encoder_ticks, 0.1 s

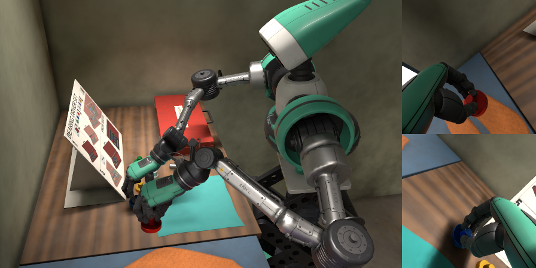R joints 85 13 -94 91 33 -58 69, 539 130 41, 15 8 -99, 89 43 17, 9, tips 14 35 124, 23 58 125, 5 60 125, -10 43 56, -22 42 51. L joints -9 70 25 136 47 -75 46, 458 345 166, 17 3 -99, -97 -17 -17, 9, tips 14 -34 124, 23 -56 125, 5 -59 125, -10 -43 56, -22 -42 51. Torso joints 220. Base. Camera 337 1019 810, 1 -86 -51, -100 -2 3
3013,2198,974,3086,2425,1383,2830,9,14,35,124,23,58,125,5,60,125,-10,43,56,-22,42,51,1946,2847,2337,3591,2588,1197,2570,9,14,-34,124,23,-56,125,5,-59,125,-10,-43,56,-22,-42,51,220,0,0,2048

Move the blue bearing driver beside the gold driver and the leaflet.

3000,2195,969,3078,2409,1390,2835,0,15,51,118,22,50,122,5,51,121,-10,43,56,-21,42,51,1946,2847,2337,3591,2589,1196,2570,0,13,-51,118,23,-53,124,5,-46,118,-10,-43,56,-21,-42,51,220,0,0,2048
